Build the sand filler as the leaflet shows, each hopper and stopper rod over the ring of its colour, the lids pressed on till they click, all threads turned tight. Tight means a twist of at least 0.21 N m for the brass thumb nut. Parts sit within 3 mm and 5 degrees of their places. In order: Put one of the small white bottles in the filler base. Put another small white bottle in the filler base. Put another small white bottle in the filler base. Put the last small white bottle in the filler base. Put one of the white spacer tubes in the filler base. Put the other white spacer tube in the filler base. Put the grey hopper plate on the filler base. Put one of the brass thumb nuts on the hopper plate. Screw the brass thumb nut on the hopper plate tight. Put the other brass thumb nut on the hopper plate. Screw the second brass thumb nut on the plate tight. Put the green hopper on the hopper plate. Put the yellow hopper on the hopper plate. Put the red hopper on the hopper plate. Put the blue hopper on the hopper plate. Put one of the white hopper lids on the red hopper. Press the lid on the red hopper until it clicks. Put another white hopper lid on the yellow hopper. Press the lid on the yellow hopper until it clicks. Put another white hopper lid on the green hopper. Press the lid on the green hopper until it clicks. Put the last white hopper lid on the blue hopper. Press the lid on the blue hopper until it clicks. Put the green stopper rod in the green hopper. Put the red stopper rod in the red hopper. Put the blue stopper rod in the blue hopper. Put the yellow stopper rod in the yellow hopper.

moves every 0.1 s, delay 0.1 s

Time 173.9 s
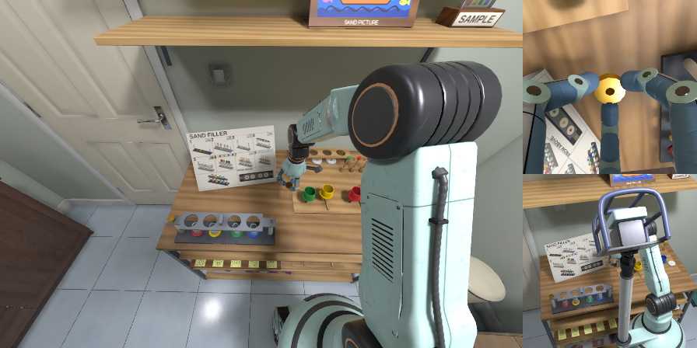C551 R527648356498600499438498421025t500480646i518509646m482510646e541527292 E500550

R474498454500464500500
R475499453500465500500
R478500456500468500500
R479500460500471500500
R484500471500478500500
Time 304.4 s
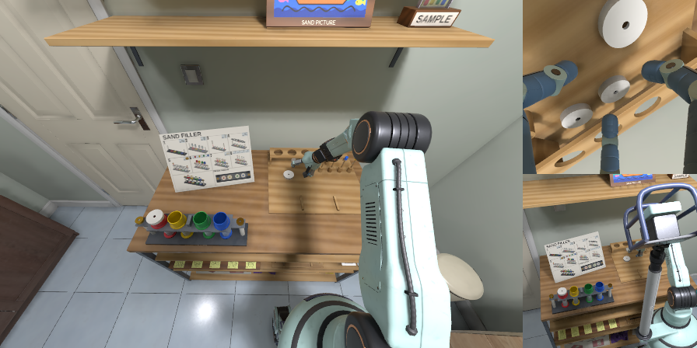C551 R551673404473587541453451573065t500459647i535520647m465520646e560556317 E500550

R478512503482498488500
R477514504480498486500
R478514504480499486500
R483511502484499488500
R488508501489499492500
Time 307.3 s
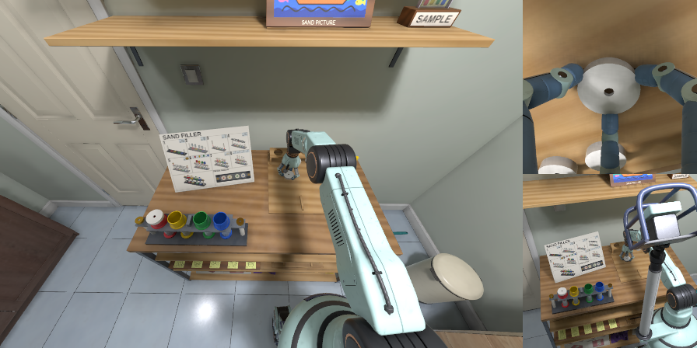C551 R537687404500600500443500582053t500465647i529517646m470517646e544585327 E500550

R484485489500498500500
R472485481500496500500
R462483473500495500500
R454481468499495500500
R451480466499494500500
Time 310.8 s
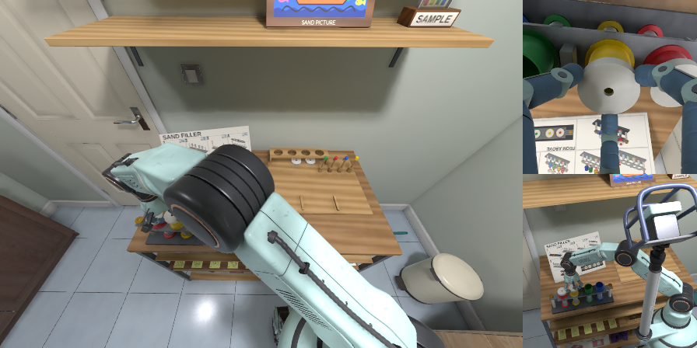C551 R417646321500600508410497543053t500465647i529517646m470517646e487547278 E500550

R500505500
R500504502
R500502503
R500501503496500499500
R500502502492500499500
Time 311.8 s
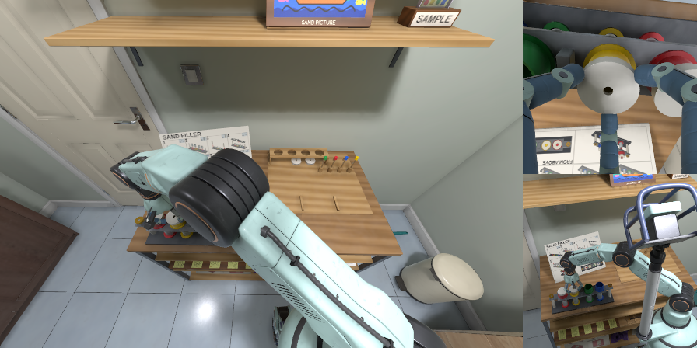C551 R417649322501600499410501543052t500465647i528517646m470516646e485551281 E500550

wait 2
Rt500502499i497498499m504498499
Rt500500499i499500500m501500500
Rt500498500i502501500m498501500
Rt500496500i504502500m496502500
hold
Ri503502500m498501500
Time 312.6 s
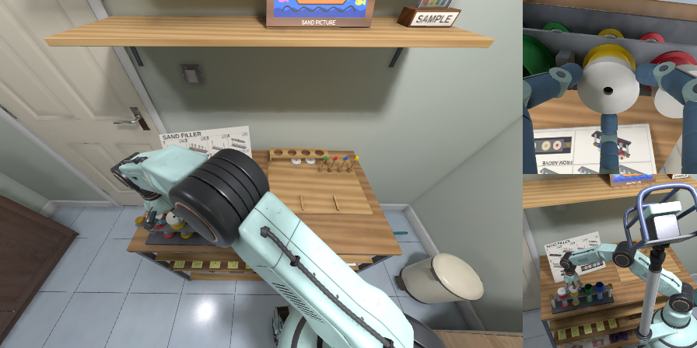C551 R417649321501600499410501543056t500463646i530517646m468517646e485551280 E500550

Rm499501500
Rm500501500
R500496500
R500490500i501500500
R500489500t500505500i496498500m504498500
R500494500
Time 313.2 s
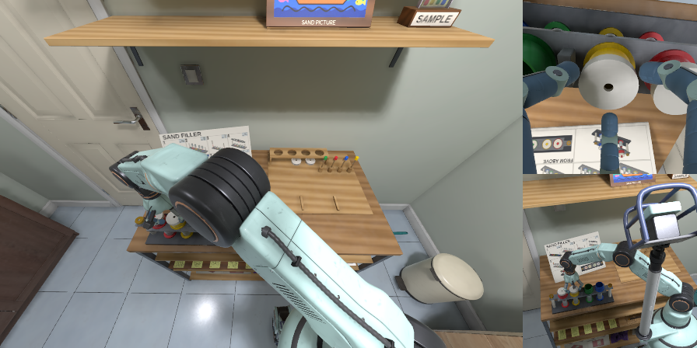C551 R417647321501600500410501543061t500461646i533519646m466519646e486550280 E500550

Ri496498500m504498500
Rt500505500i496498500m504498500
Rt500505500i496498500m504498500
Ri496498500m504498500
Rt500505500i496498500m504498500
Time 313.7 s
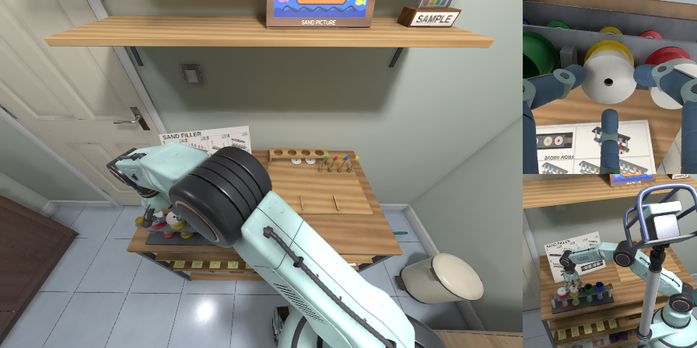C551 R417646322501600500410501543048t500468646i528516646m472516646e486550280 E500550

Rt500504500i496497500m504498500
Rt500504500i496497500m504498500
Rt500505500i496497500m504498500
Ri496498500m504498500
Rt500504500i496498500m504498500
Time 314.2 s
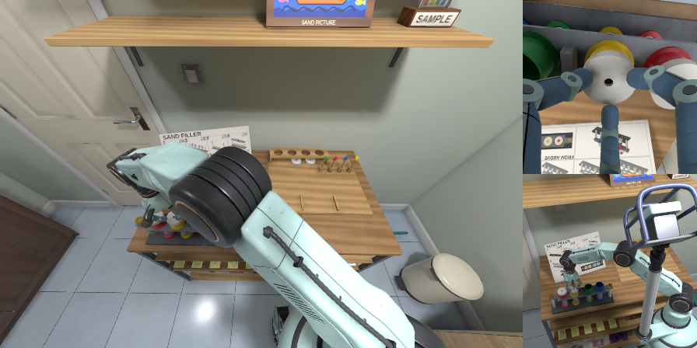C551 R417646322501600500410501543035t500475646i522513646m477513646e486550280 E500550

Rt500505500i496498500m504498500
Ri496498500m504497500
Rt500505500i496498500m504497500
Rt500505500i496498500m504497500
Ri496498500m504498500
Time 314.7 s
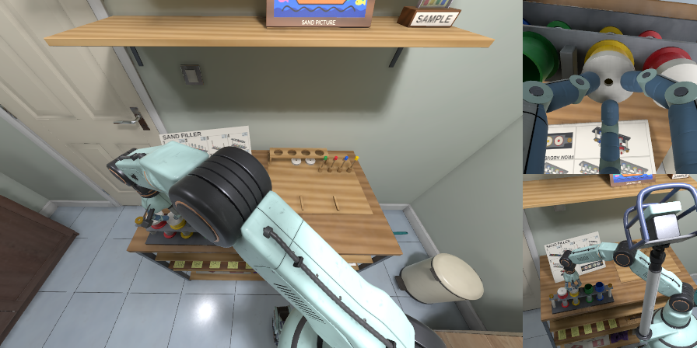C551 R417646322501600500410501543022t500482646i517510646m483510646e486550280 E500550

Rt500505500i496497500m504498500
Rt500505500i496497500m504498500
Ri496497500m504498500
Rt500501500i498499500m502499500
Rt500507497i491495495m509495495
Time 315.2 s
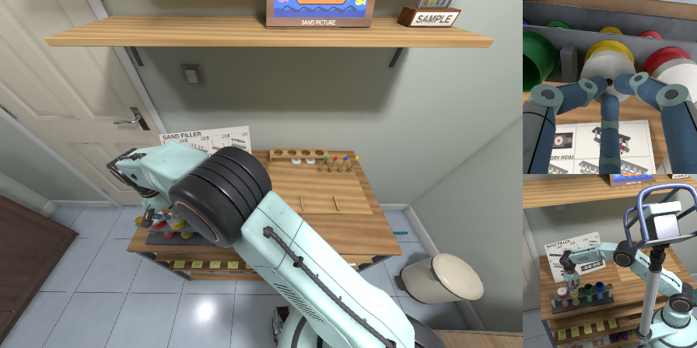C551 R417646322501600500410501543009t500489646i511506647m488507647e486550280 E500550

Rt500501500i498499500m502499500
Rt500506497i492496496m508495496
R500502500t500506497i492496496m507496496
R500506500t500498501i501501501m499501501
R500509500m498501502
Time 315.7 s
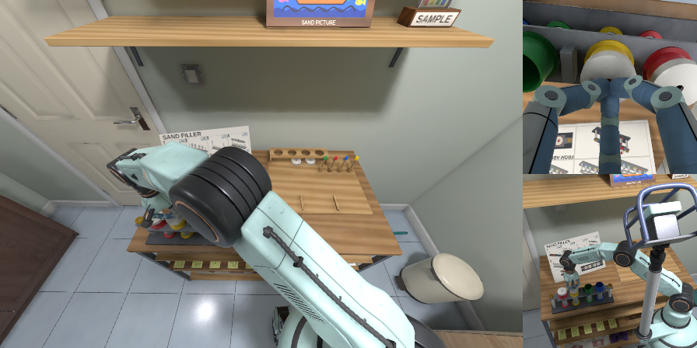C551 R417646322501600500410501543000t500492645i506504645m493504645e486550280 E500550

R500509500
R500511500i502501501
R500514500
R500515500
R500516500t500498502i503502502m498501502
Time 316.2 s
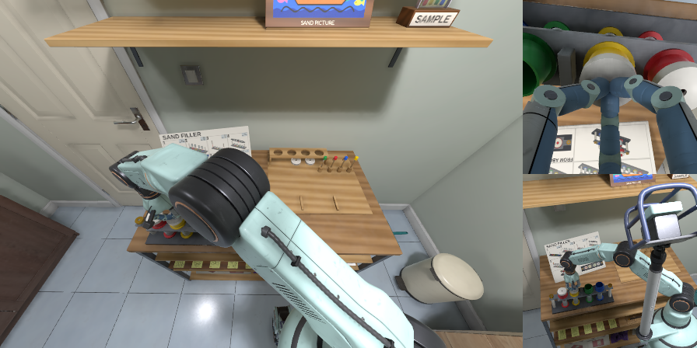C551 R417648322500600500410500543001t500491645i507504645m493504645e485551281 E500550

Rt500498501i502501501m499501501
R500517500t500502499i496498498m504498498
Rt500506497i492495495m508495495
Rt500509495i487492492m513492492
Rt500514492i481489487m518489487
R499512501t500516491i478487484m521487484
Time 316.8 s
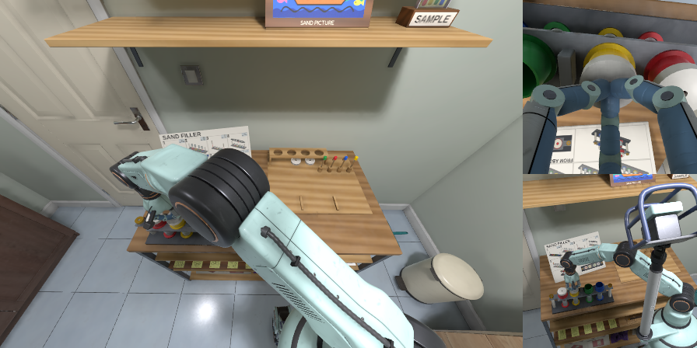C551 R417648322500600500410500543000t500493644i506504644m494503644e485551281 E500550

R500505501t500518490i476486482m523487482
R500497501t500518489i476486481m523486481
R500489501t500517490i477487482m523487482
R500487500t500515491i479488484m521488484
R500493499t500513492i482489486m518489486
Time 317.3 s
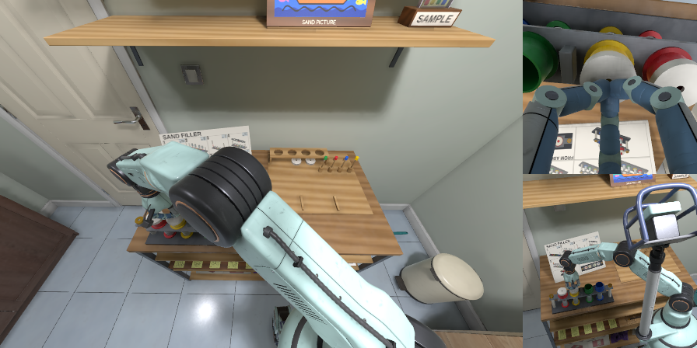C551 R417645322501600500410501543000t500494644i505503644m495503644e486550280 E500550

Rt500512493i483490488m517490488
Rt500511494i485491490m515491490
Rt500510495i486492491m514492491
R502496501500499500500t500509496i487493492m513493492
R504488503499498500500t500497502i503502502m497502502
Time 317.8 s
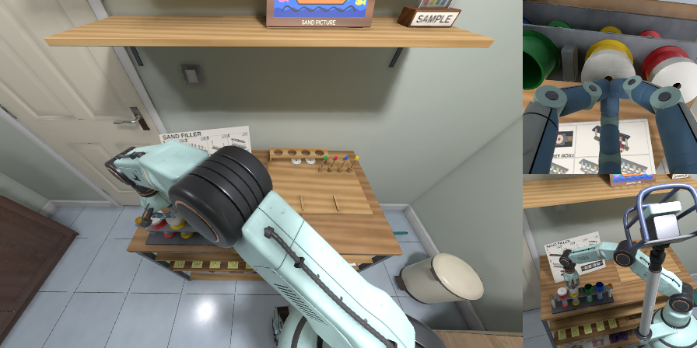C551 R417644321501600499409501542000t500493645i506503645m494503644e486549280 E500550

R511487509498494500500t500484502i515508502m485508502
R522495518496486499500t500475501i525514502m475514502
R534504527493479498500t500465501i532518501m468518501
R542509535491474497500t500469500i528516500m472516500
R548511540491470496500
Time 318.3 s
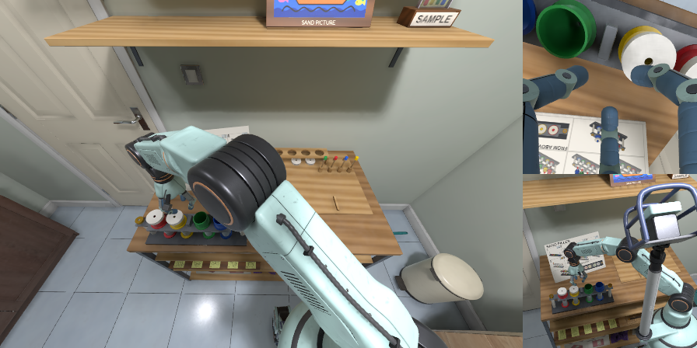C551 R429642331504600492402505519057t500463647i531518647m469518647e491548284 E500550

R550511540492469495500
R550510539492468494500i503502500m497502500
R549511539493468493500i501501500
R549511539494469492500
R550511540495469491500
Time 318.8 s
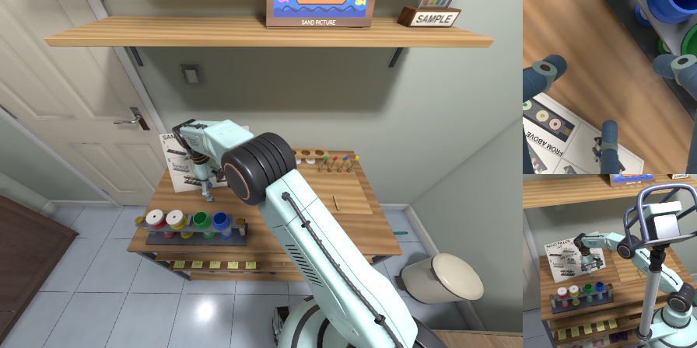C551 R457647352521596484409514460086t500449647i544525647m456525647e498557299 E500550

R549511539496469490500
R549512538498468490500
R550512539499468490500
R550511539500468489500
R550511538501468489500
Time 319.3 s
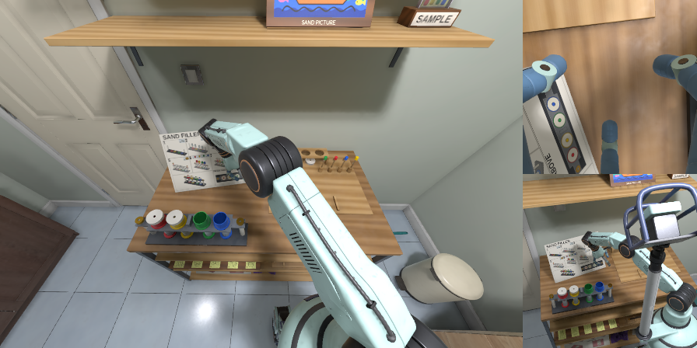C551 R487654376546589500455523414086t500449647i544525647m456525647e504566309 E500550

R551511538502468490500
R550510538504469490500
R550510538505468490500
R550510538506468491500
R552511539507467492500
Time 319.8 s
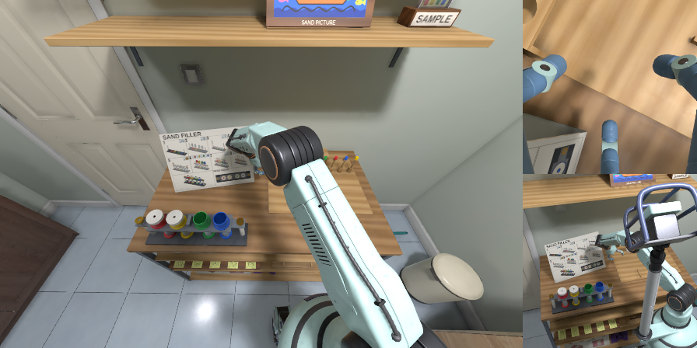C551 R513659395552580530509530405086t500449647i544525647m456525647e513562311 E500550

R551510539508468493500
R550510538509468493500
R548510536509469494500
R540509530508473497500
R535509526507477498500
